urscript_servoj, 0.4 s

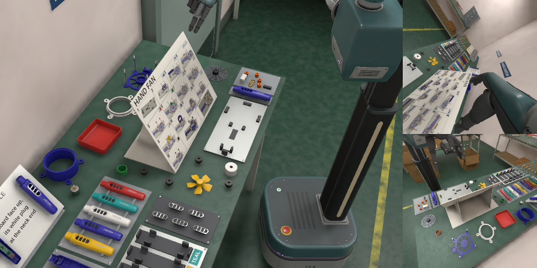R joints 111 59 -97 110 105 -48 -28, 541 -105 1138, 35 4 -94, 28 95 14, 96, tips 15 -12 123, 23 106 124, 6 106 125, -10 40 67, -22 39 60. Torso joints 706. Base. Camera 610 1198 1963, -6 -69 -72, -100 3 5
servoj([1.9376, 1.0346, -1.7000, 1.9261, 1.8393, -0.8336, -0.4887])
rq_move(0)
set_thumb([0.015, -0.012, 0.123])
set_index([0.023, 0.106, 0.124])
set_middle([0.006, 0.106, 0.125])
set_ring([-0.010, 0.040, 0.067])
set_little([-0.022, 0.039, 0.060])
set_torso([0.706])
set_base([0.000, 0.000, 0.0000])

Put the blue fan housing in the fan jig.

servoj([1.9675, 1.0839, -1.6905, 1.8970, 1.9867, -1.0452, -0.4058])
set_little([-0.021, 0.039, 0.060])
